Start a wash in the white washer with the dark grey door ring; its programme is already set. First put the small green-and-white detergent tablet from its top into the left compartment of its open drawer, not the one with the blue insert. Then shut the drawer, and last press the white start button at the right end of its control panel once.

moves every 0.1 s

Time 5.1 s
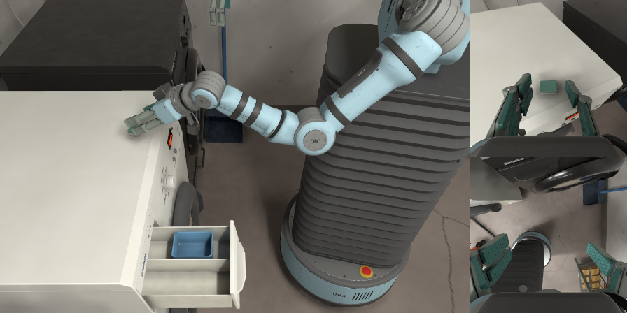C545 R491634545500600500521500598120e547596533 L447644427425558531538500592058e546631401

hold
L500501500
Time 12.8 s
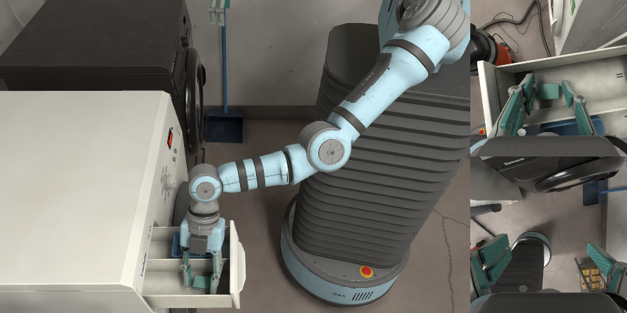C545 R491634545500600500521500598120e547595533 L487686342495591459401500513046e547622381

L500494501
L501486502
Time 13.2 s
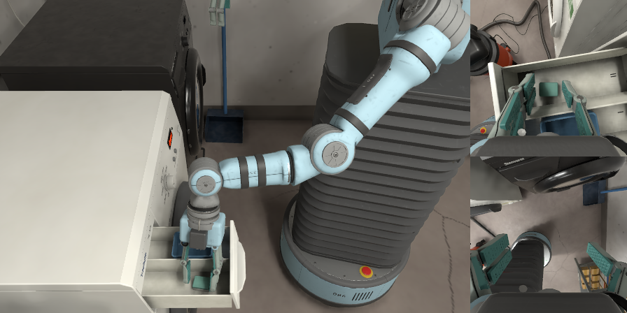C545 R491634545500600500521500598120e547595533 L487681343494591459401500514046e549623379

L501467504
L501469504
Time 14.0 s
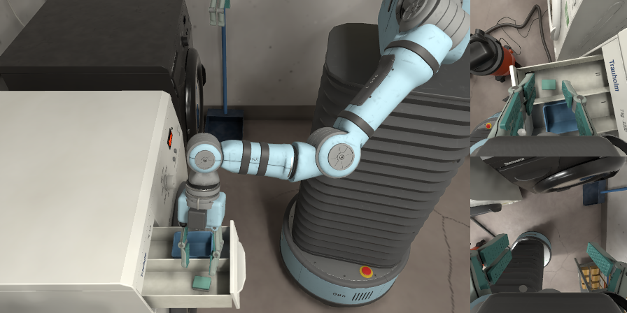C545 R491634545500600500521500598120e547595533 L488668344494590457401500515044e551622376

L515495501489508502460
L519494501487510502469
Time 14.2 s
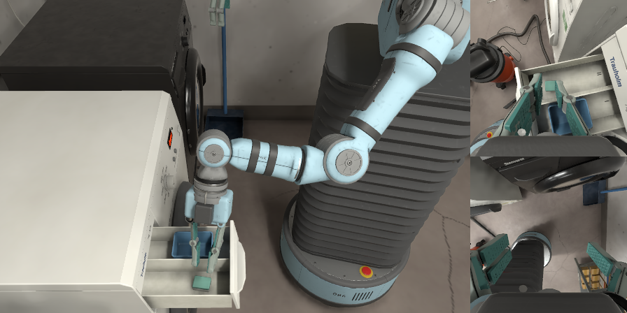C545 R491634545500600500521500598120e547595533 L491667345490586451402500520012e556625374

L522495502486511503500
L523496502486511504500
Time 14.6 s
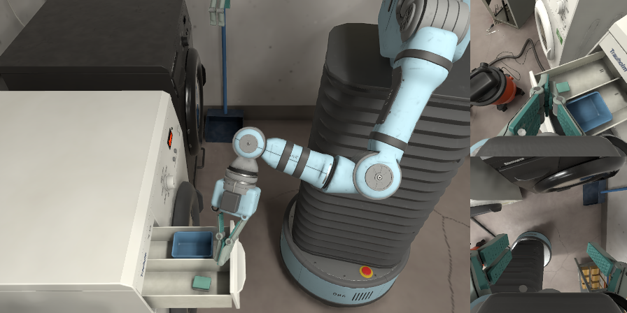C545 R491634545500600500521500598120e547595533 L500665346476574437407500536000e572630369

L523504505489513504500
L524507506490515505500
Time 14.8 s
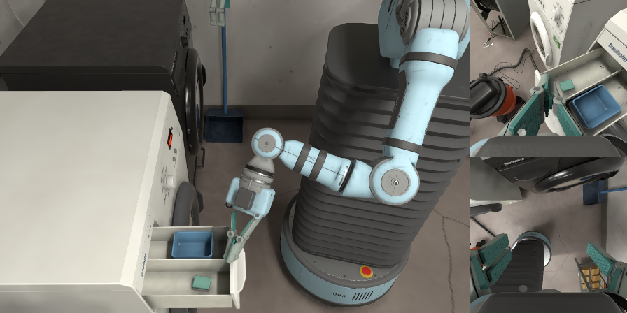C545 R491634545500600500521500598120e547595533 L505666347468568434410501545000e580631366

L523512507492516505500
L523516508494516504500
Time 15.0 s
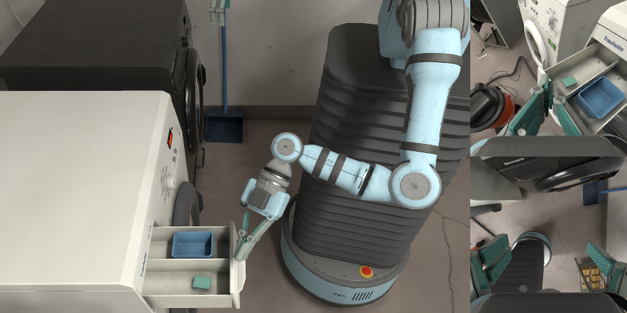C545 R491634545500600500521500598120e547595533 L509668349457562434416501555000e589630364

L520521510496517504500
L514524510497517504500
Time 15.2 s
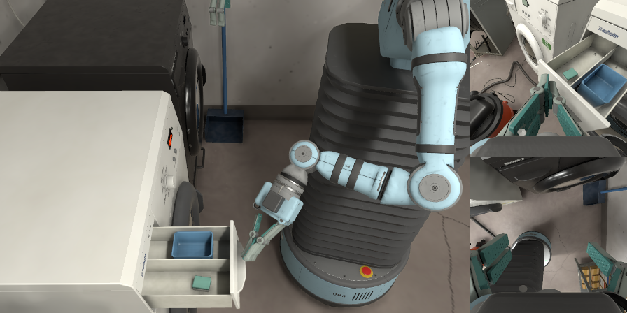C545 R491634545500600500521500598120e547595533 L514672351448558438423500564000e598629362

L500522508498514502500
L486517505499509501500
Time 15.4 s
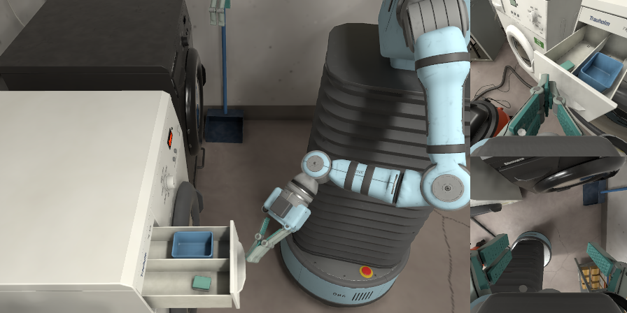C545 R491634545500600500521500598120e547595533 L514677353441556442430500572000e602629364

L475510503500505500500
L470504501
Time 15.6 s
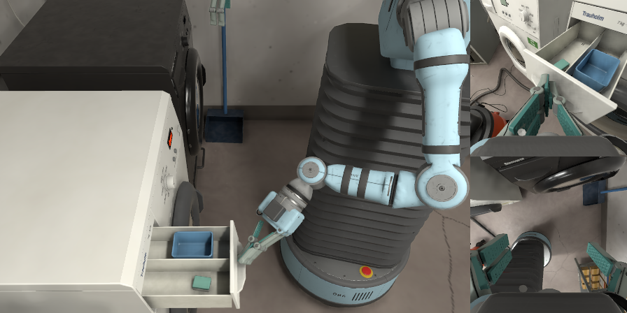C545 R491634545500600500521500598120e547595533 L509679353438556444433500575000e600632366

L464500500
L458499500
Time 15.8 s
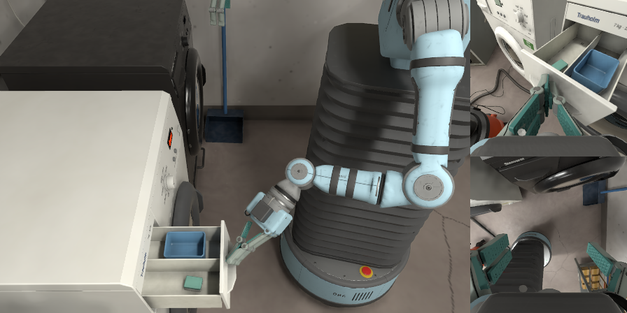C545 R491634545500600500521500598120e547595533 L502679353438556445434500575000e595635369

L455499500501500500500
L454499500
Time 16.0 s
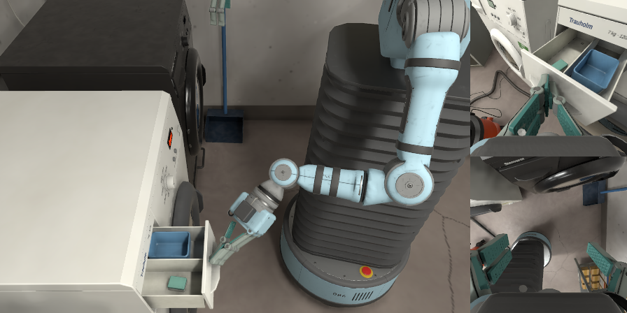C545 R491634545500600500521500598120e547596533 L493680353438556445433500575000e587637373

L454498500
L456498501501501499500
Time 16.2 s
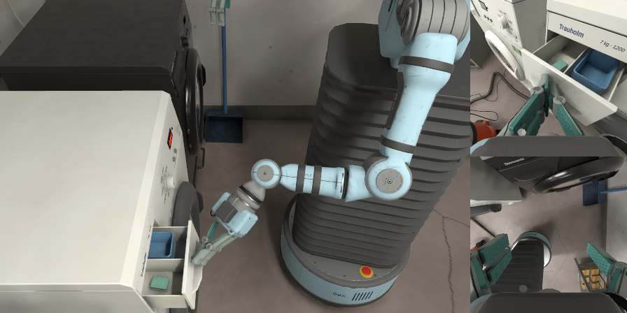C545 R491634545500600500521500598120e547596533 L484680352439556445433500574000e578638378

L461498501
L468499501
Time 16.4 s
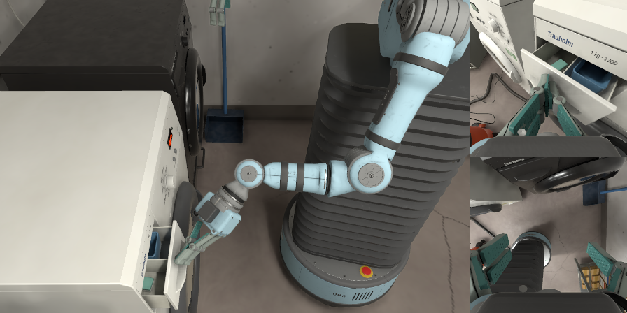C545 R491634545500600500521500598120e547596533 L475679352439557445434501575000e570638381

L477499501
L483499500
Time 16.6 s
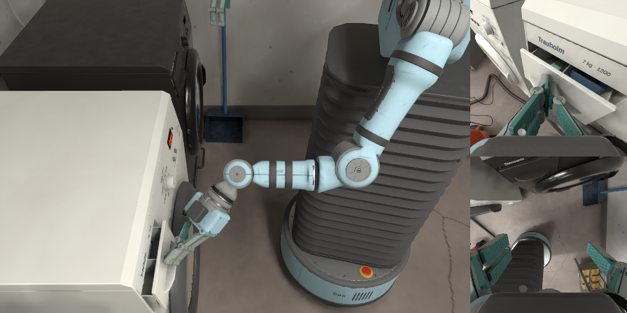C545 R491634545500600500521500598120e547595533 L470680352439557446434501575000e565637384

L487498500
L489499500
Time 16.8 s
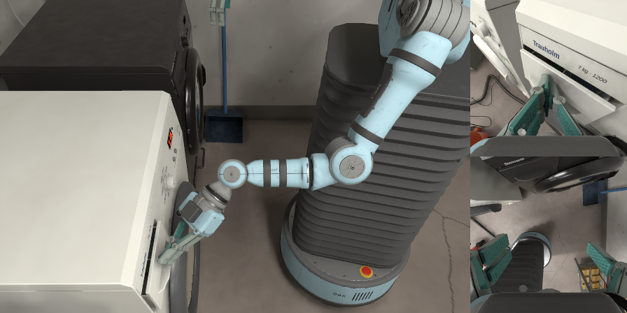C545 R491634545500600500521500598120e547595533 L468679352439558446434500575000e562636385

L489499500
L488499500
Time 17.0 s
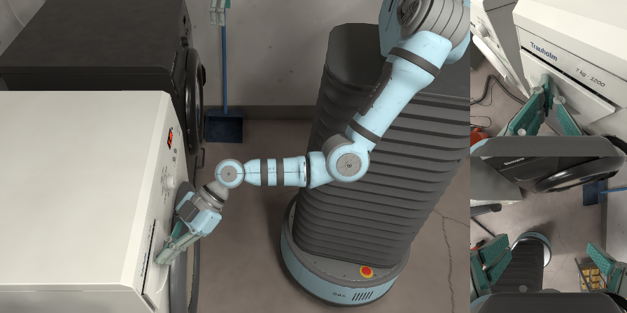C545 R492634545500600500521500598120e547595533 L467679352439558445433501575000e560635386

L489499500
hold
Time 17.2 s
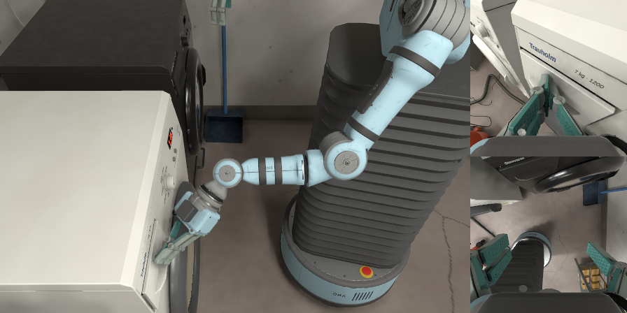C545 R492634545500600500521500598120e547595533 L466679352440558445433501574000e559635387

L490499500
hold
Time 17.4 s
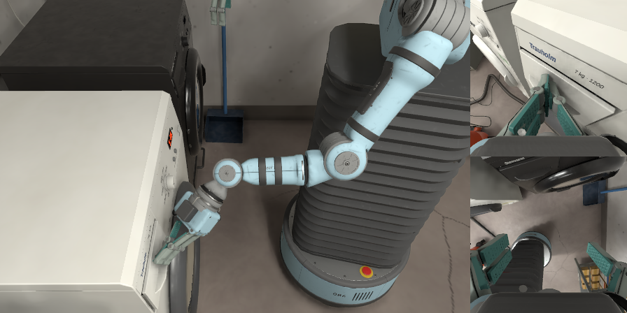C545 R492634544500600500521500598120e547595533 L466679352440558445433501574000e559635387

hold
L501500506500503501500
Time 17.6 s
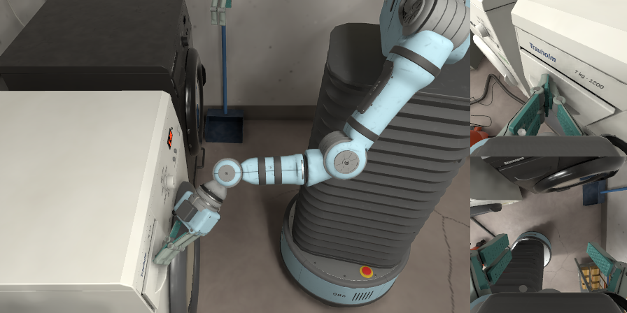C545 R492633545500600500521500598120e547595533 L466679352440558445433501574000e559635387

L512500513501506501500
L522503528501511500500
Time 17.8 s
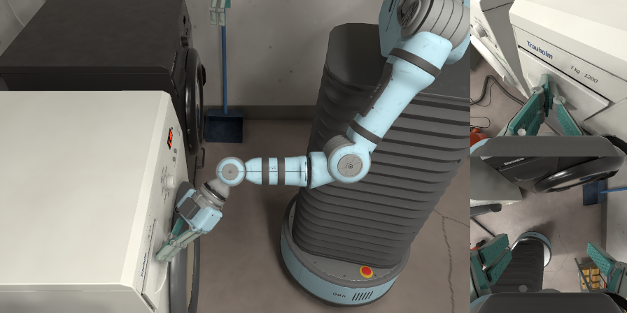C545 R491634545500600500521500598120e547595533 L468679355437558448436500577000e563637386

L527503539501516499500
R502499500 L525503547501519498500
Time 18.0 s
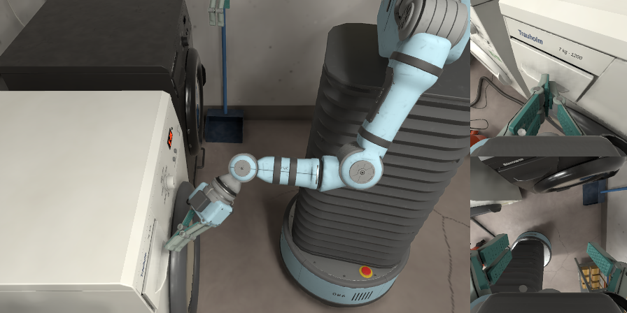C545 R491634545500600500521500598120e547595533 L473680363433558455444500583000e571640384

R502499499 L518504548502519498500
L511505550502520498500
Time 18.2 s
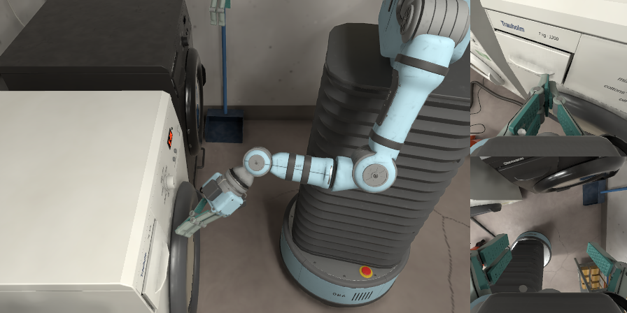C545 R492634545500600500521500598120e547595533 L477680373428560464456500590000e577642384

L507505551501520498500
L505505553501520498500
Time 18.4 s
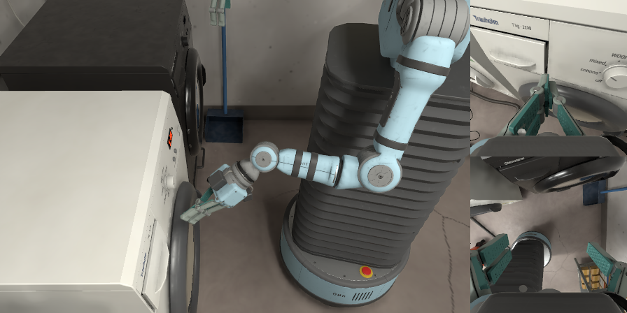C545 R491634544500600500521500598120e547596533 L478681383425561475469500595000e581643387

L504504553501520499500
L504504553501521499500
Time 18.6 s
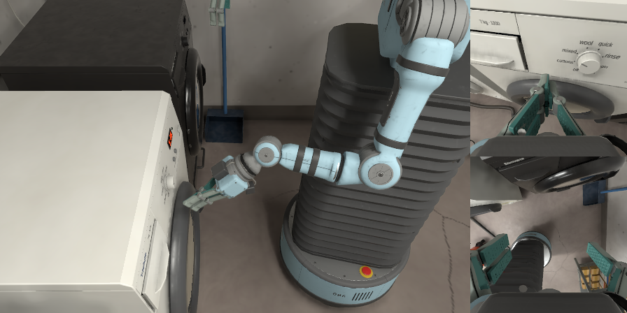C545 R491634545500600500521500598120e547596533 L479682394423562485481500598000e582645390

L504505553501521499500
L503505553501521500500
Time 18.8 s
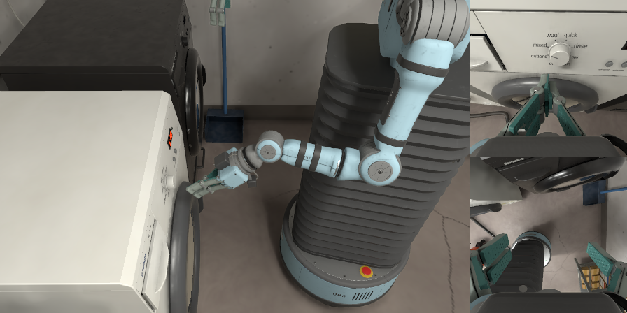C545 R491634545500600500521500598120e547596533 L479683405422562497496500600000e583647395

L502504552501521500500
L502505553501521500500
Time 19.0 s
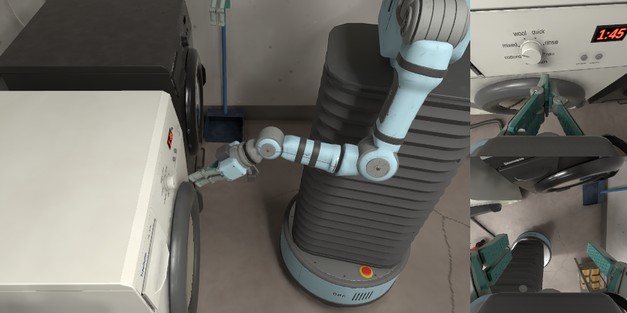C545 R491634545500600500521500598120e547596533 L479684416422562507510500600000e583648399

L502505553501521501500
L501505553501521501500
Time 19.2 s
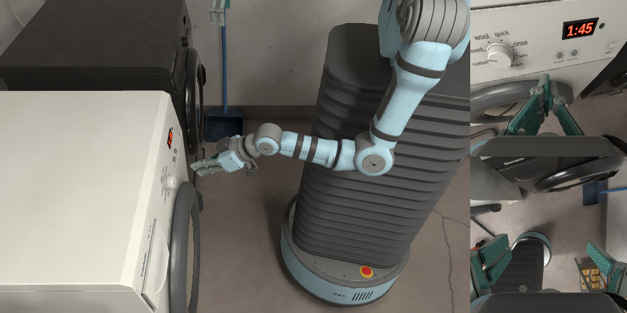C545 R491634545500600500521500598120e547596533 L480685426423561518524500597000e583648404

L500505552502521501500
L498505551502520501500
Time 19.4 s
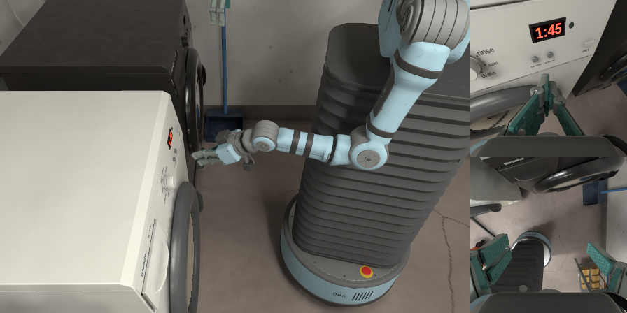C545 R491634545500600500521500598120e547596533 L479687437426561529537500593000e581649408

L496505552502521502500
L493505551502521502500
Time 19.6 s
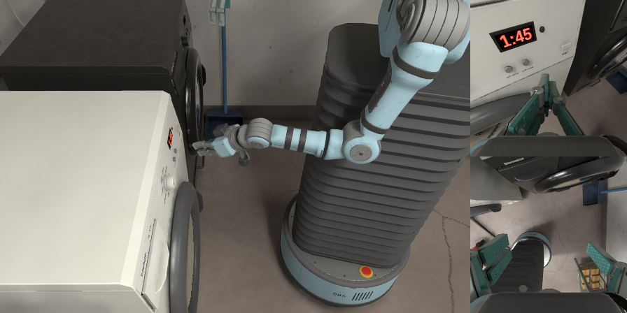C545 R491634545500600500521500598120e547596533 L478688448430559540550500587000e577648413

L489504548502519501500
L482503539501516501500
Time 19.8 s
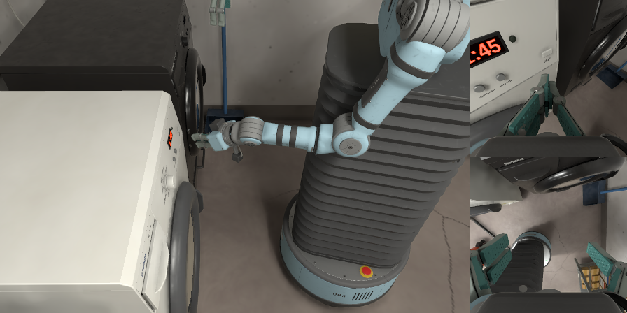C545 R491634545500600500521500598120e547596533 L476689458435558550561500579000e571646417

L478502526501511501500
L480501513501506500500
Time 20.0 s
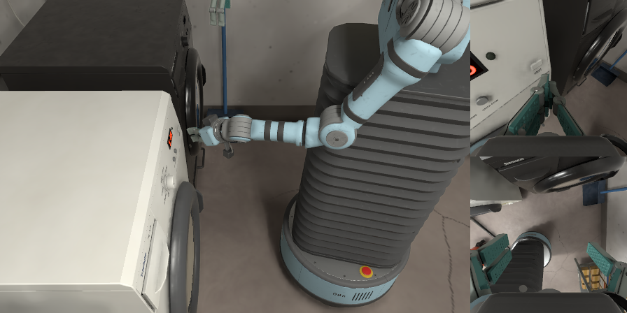C545 R491634545500600500521500598120e547596533 L471690464439557555567500574000e563643420

L484500504
L487500500
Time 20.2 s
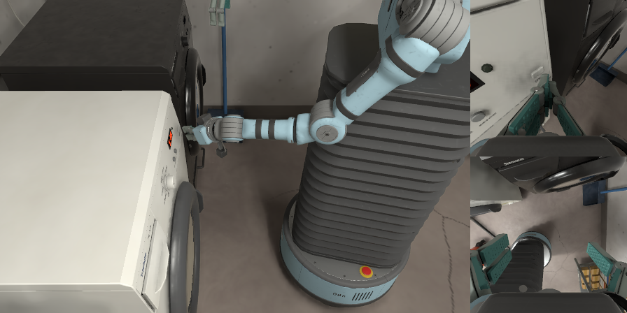C545 R491634545500600500521500598120e547596533 L467690465440557557569500573000e558640421

L489501499
R500499500
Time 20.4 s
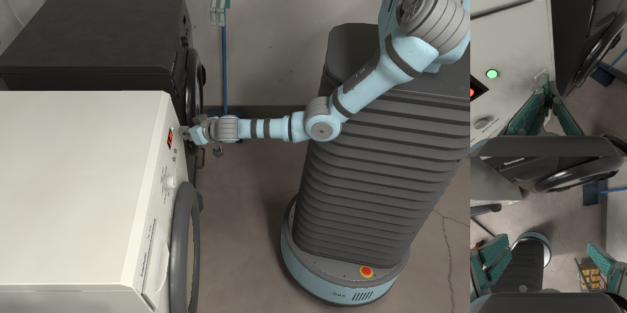C545 R491634545500600500521500598120e547596533 L465690465441557557569499572000e555638421

hold
L504499499
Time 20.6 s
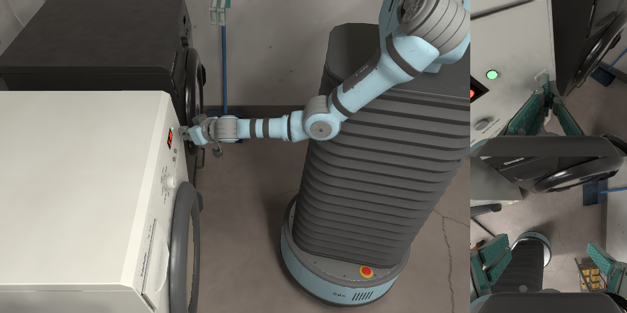C545 R492634545500600500521500598120e547595533 L465690465441557557569500572000e555638421

L511498500
L520497500
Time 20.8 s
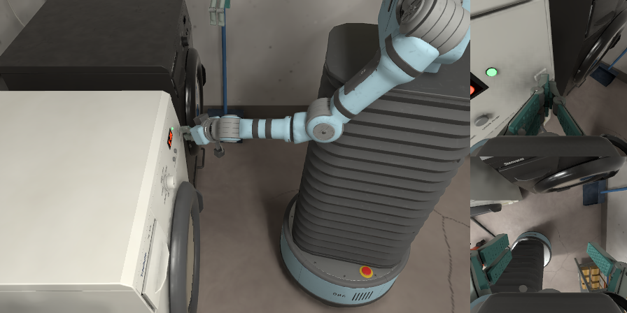C545 R491634545500600500521500598120e547595533 L466690465441557557569500572000e558640421

L524497501
L518497501
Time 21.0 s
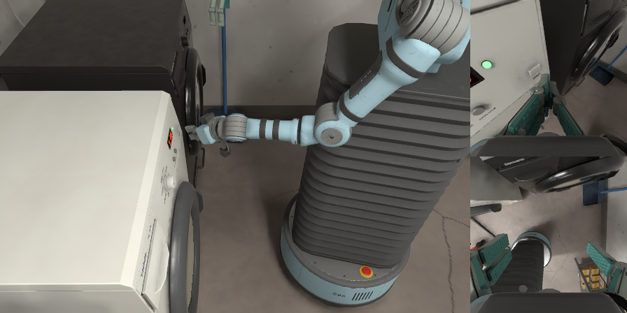C545 R491634545500600500521500598120e547595533 L472689465440557556569500573000e563643420

L508499501
hold
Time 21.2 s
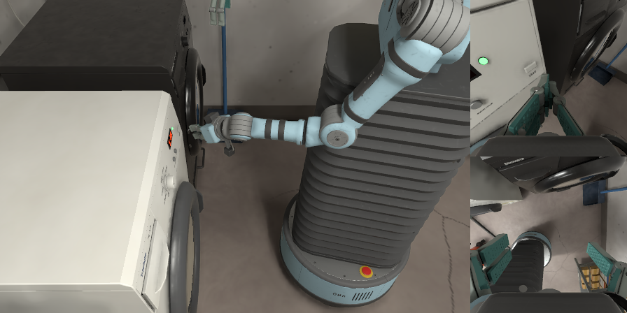C545 R492634545500600500521500598120e547595533 L474689465440557556569500573000e565644420

hold
L513494497500500500540
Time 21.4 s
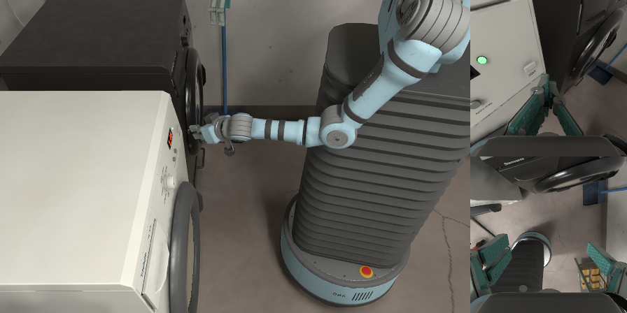C545 R491634545500600500521500598120e547595533 L473689465440557557569500573000e565644420

L528488493500500500540
L538484491500500500540
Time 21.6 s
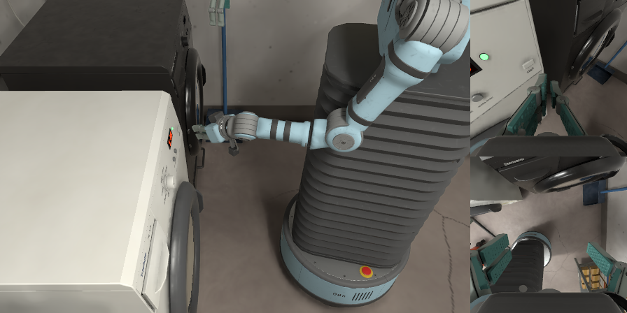C545 R491634545500600500521500598120e547595533 L479687464440557556568500573014e572646419

L539484491500501500540
L533486493500501500540
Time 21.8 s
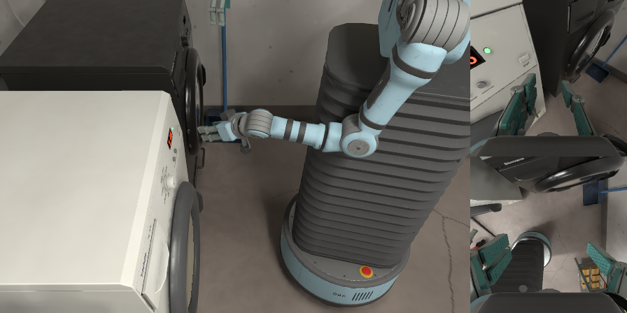C545 R491634545500600500521500598120e547595533 L487683462440558556568500573052e580649417

L526490494501501500540
L515495497501501500540
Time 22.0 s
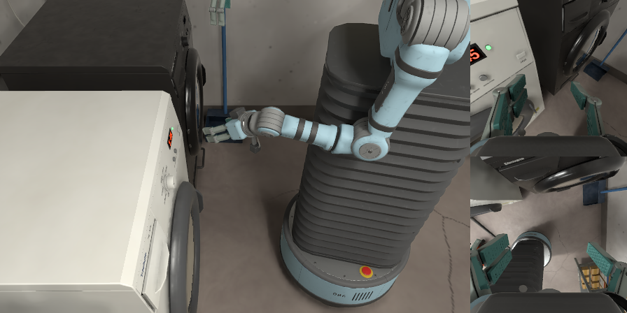C545 R491634545500600500521500598120e547595533 L493681460440558556569500573086e586649415

L505498499501501500535
L501499500500500500500
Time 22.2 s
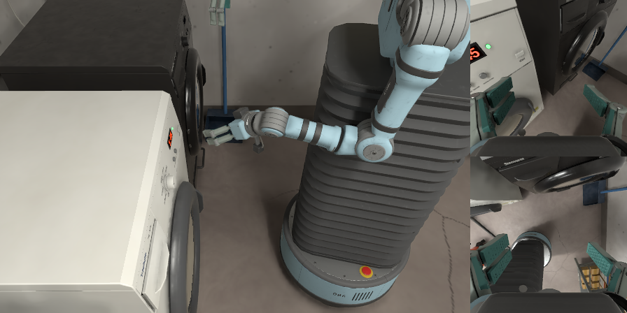C545 R491634545500600500521500598120e547595533 L494680460441557557569500572119e587650415

hold
hold
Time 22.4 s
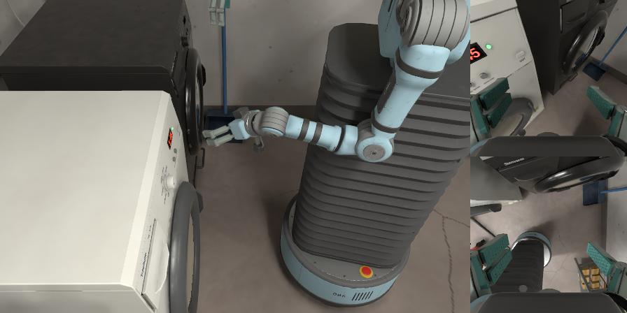C545 R491634545500600500521500598120e547595533 L494680460440557556569500573120e587650415

hold
hold
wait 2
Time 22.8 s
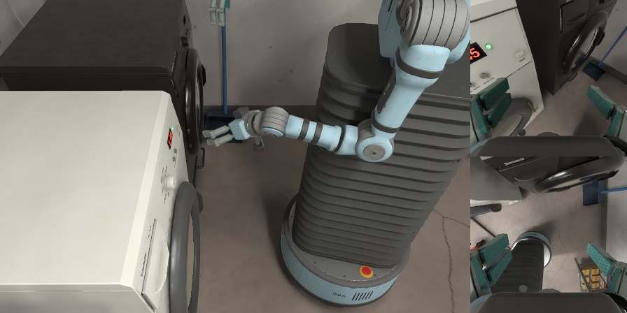C545 R491634545500600500521500598120e547595533 L494680460440557556569500573120e587650415

hold
hold
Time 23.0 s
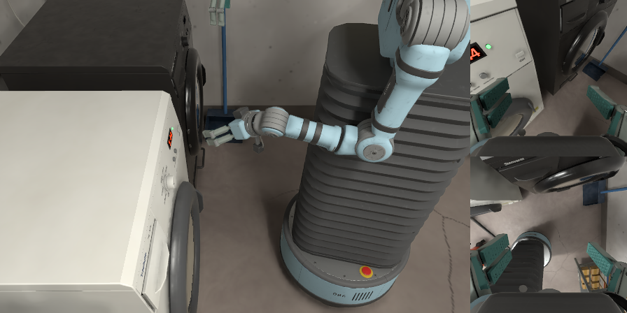C545 R491634545500600500521500598120e547595533 L494680460440557556569500573120e587650415

hold
hold
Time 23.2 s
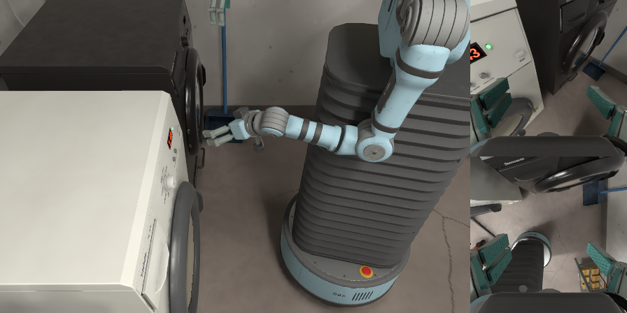C545 R491634545500600500521500598120e547595533 L494680460440557556569500573120e587650415

hold
hold
